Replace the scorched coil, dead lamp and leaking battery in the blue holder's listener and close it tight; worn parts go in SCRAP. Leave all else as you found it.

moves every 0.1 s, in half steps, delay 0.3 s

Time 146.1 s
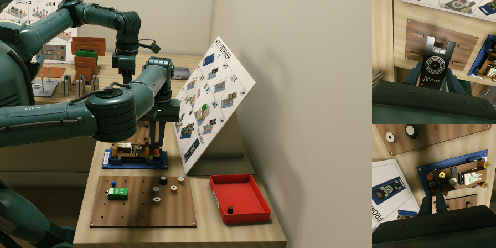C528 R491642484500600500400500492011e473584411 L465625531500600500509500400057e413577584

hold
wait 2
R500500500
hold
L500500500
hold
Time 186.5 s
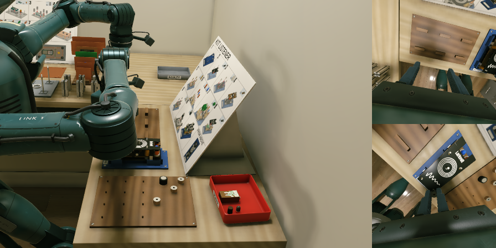C528 R464635471500600500591500459014e474584397 L460620533500600500508500400068e408578586

R498516500
R498518500500528500500
R500510500500574500500
R500502500500606500500
R500500500500618500500
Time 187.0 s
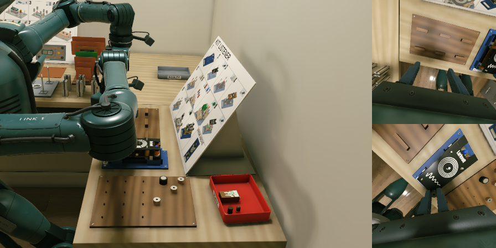C528 R464637471500600500591500458014e474585397 L460620533500600500508500400068e408578586

R500500500500620500500
R500500500500620500500
R500500500500620500500
R500500500500620500500
R500500500500620500500e498484498
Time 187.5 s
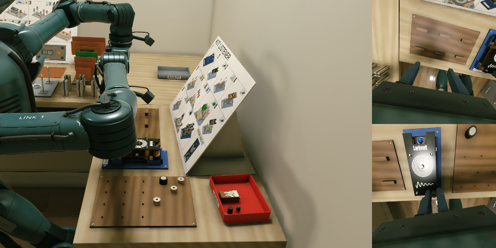C528 R464637471500600499515500401014e474584397 L460620533500600500508500400068e408578586

R500500500500620500500
R500500500500620500500
R500500500500622500500
R500500500500620500500
R500500500500620500500
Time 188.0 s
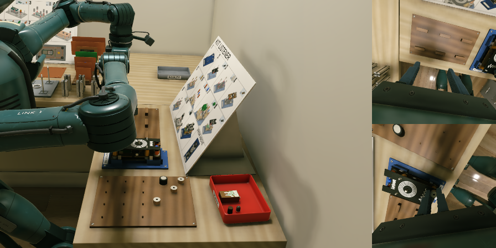C528 R464637471499600500425500433014e474581397 L460620533500600500508500400068e408578586

R500500500500620500500e496478500
R500500500500620500500
R500500500498620500500
R500500500500620500500
R500500500500620500500
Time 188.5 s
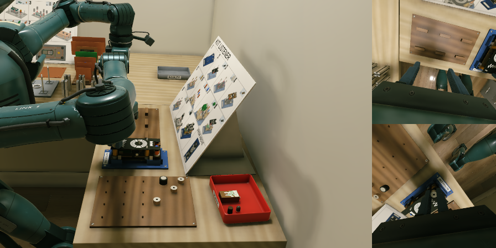C528 R464637471500600501412500547014e473577397 L460620533500600500508500400068e408578586

R500500498500620502500
R500500500500620502500e492474504
R500500500500622500500
R500500500500620500500
R500500500500620500500
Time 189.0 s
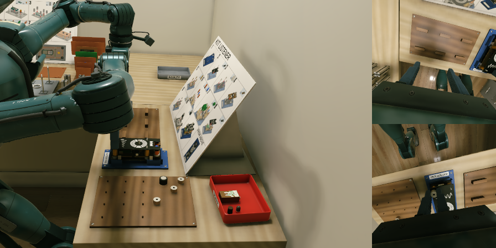C528 R464637471500600501502499600014e472572397 L460621533500600500508500400068e408578586

R500500500500604500500
R500500500500576500500
R500500500500544500500
R500500500500518500500
hold
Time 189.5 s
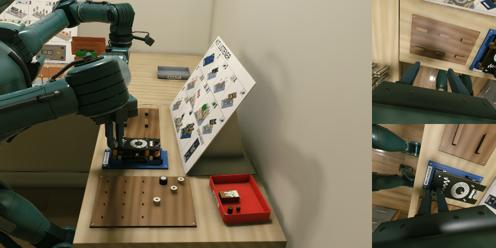C528 R464637471501600500586499551014e470565398 L460620533500600500508500400068e408578586

hold
R500500500500452500510
R500500500500402500507
R500500500500380500500
R500498500500378500500
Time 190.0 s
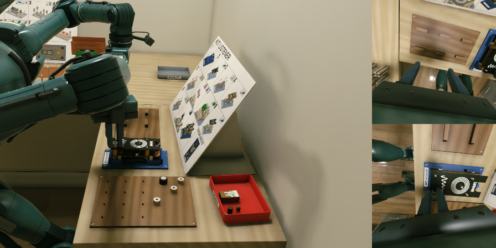C528 R464637471501600500592499539014e469564399 L460620533500600500508500400068e408578586

R500500500500378500500
R500500500500378500500
R500500500500378500500
R500500500500380498500
R500500500502380498500e502510498
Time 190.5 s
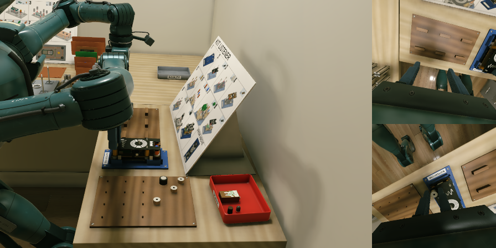C528 R464637471500600500504500600021e471571397 L460620533500600500508500400068e408578586

R500500500500378500500
R500500500500378500500
R500500500500378500500
R500500498500378500500
R500500500500378500500
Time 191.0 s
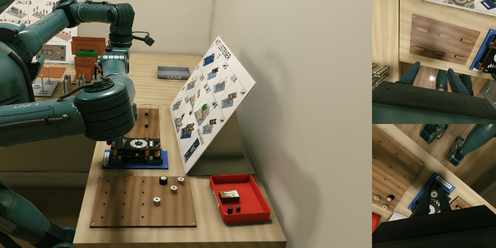C528 R464637471500600500418500558021e473575397 L460621533500600500508500400068e408578586

R500500500500378500500
R500500500500378500500
R500500500500380500500
R500500500500380500500e502508498
R500500500500378500500
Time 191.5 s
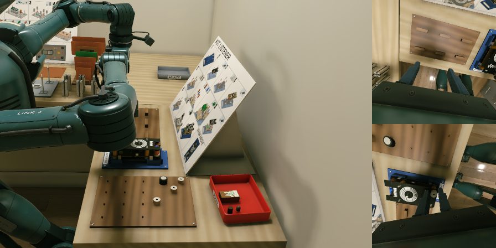C528 R464637471500600500419499442021e474580397 L460620533500600500508500400068e408578586

R500500500500378500500
R500500500500378500500
R500500500502378500500
R500500500500378500500
R500500500500384498500
